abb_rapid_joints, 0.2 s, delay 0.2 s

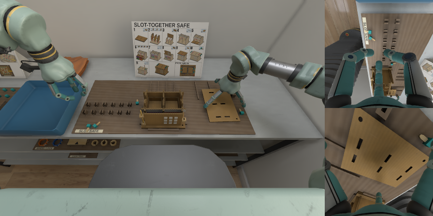R joints 83 50 -94 95 -126 95 16, 525 -305 42, 5 0 -100, -100 -2 -5, 142, tips 0 -109 127, 95 55 129, -95 55 129. L joints 95 62 -82 115 -126 125 39, 426 326 197, 0 0 -100, 87 50 0, 28, tips 0 22 146, 19 -11 147, -19 -11 146. Torso joints 376. Base. Head 0 54. Camera 99 0 561, 58 0 -82, 0 -100 0
T_ROB_R: MoveAbsJ [82.8,50.2,-93.8,94.8,-126.1,94.5,15.8], vmax, fine, tool0;
T_ROB_R: g_MoveTo 142.1;
T_ROB_R: Set_thumb [0.0,-109.0,127.4];
T_ROB_R: Set_index [95.3,54.8,129.0];
T_ROB_R: Set_middle [-95.3,55.0,129.0];
T_ROB_L: MoveAbsJ [95.1,62.4,-82.0,114.8,-126.4,125.0,39.2], vmax, fine, tool0;
T_ROB_L: g_MoveTo 27.6;
T_ROB_L: Set_thumb [0.0,21.6,146.4];
T_ROB_L: Set_index [18.9,-11.0,146.5];
T_ROB_L: Set_middle [-19.1,-10.7,146.2];
Set_torso [376.5];
Set_base [0.0,0.0,0.0];
Set_head [0.0,54.5];

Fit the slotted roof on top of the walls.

T_ROB_R: MoveAbsJ [79.2,49.7,-93.6,93.2,-126.5,91.0,16.2], vmax, fine, tool0;
T_ROB_R: Set_thumb [0.0,-98.6,135.5];
T_ROB_R: Set_index [85.3,49.0,135.4];
T_ROB_R: Set_middle [-85.4,49.2,135.3];
T_ROB_L: g_MoveTo 27.3;
T_ROB_L: Set_thumb [0.0,21.7,146.4];
T_ROB_L: Set_index [19.1,-11.4,146.3];
T_ROB_L: Set_middle [-19.2,-10.7,146.2];
Set_base [0.0,-0.1,0.0];
